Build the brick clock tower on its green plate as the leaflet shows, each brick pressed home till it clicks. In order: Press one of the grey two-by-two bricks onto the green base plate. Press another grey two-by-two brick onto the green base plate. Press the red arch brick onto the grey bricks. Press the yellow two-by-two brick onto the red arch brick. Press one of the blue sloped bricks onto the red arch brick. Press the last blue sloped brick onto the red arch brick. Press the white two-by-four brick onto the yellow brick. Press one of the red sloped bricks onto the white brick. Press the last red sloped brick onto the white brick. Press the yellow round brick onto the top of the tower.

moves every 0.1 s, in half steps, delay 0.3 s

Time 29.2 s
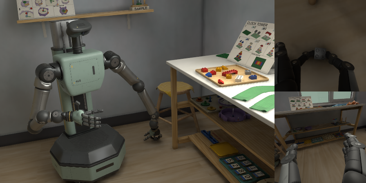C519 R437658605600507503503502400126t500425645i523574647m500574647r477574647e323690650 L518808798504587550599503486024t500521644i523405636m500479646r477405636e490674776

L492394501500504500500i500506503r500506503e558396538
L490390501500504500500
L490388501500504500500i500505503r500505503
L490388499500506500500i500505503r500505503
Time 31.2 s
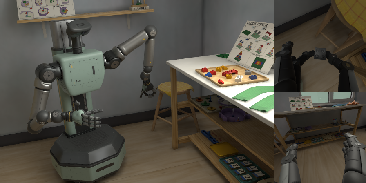C519 R437658605600507503503502400126t500425645i523574647m500574647r477574647e323690650 L513704797515587547595500470024t500521644i523420645m500479646r477420645e519566754

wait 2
R498496500 L498496500
R498490500e498490500 L498490500e500492500
R498482500e498482500 L500482500e502484500
R498476502e500476502 L500476500e502478502
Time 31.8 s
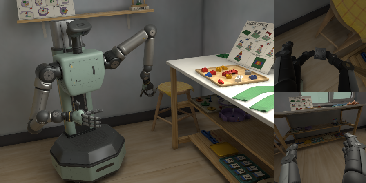C519 R437658605600507503503502400126t500425645i523574647m500574647r477574647e323690650 L513703797515587547595500470024t500521644i523420645m500479646r477420645e519564753

R498472502e500472500 L498470500e500472502
R498464500e500466500 L498464500e500466500
R498458500e500460498 L498458502e500460498
R498454500e500458496 L498454502e498456496
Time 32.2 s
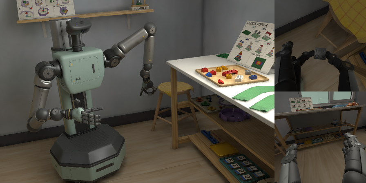C519 R437654605600507503503502400126t500425645i523574647m500574647r477574647e323687650 L513699797515587547595500470024t500521644i523420645m500479646r477420645e519561753

R498448500e503458492 L500448500e495450493
R498450500e503458494 L500450500e496452496
R500456502e500458500 L500456500e500458500
R500460502e500458500 L498460500e502460500
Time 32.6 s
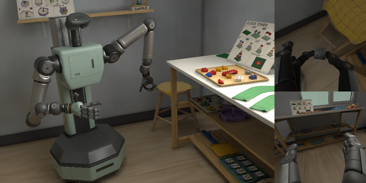C519 R437645605600507503503502400126t500425645i523574647m500574647r477574647e323679649 L513689797515587547595500470024t500521644i523420645m500479646r477420645e518552753

R498458500e500458500 L498458500e500460500
R498458500e500458500 L498456500e500458500
R498456500e500458500 L500456502e500458500
R498456502e502460500 L500456502e500458500
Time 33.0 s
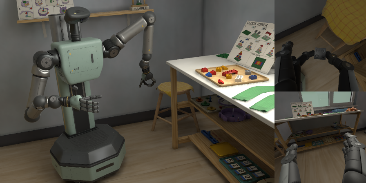C519 R437635605600507503503502400126t500425645i523574647m500574647r477574647e323669648 L513680797515587547595500470024t500521644i523420645m500479646r477420645e518542752

R498458502e502460500 L498458500e500460500
R498462500e500462502 L498462500e502464500
R498458500e500460500 L498458500e500460500
R498458500e500458500 L500458500e500460500
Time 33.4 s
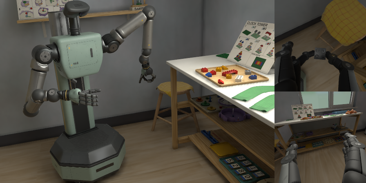C519 R437626605600507503503502400126t500425645i523574647m500574647r477574647e323660648 L513670797515587547595500470024t500521644i523420645m500479646r477420645e518533752

R498456500e500458498 L498456502e500458498
R498458502e500460500 L498458502e500460500
R498458502e500460500 L498458500e500460500
R498460500e500460500 L498460500e500462500
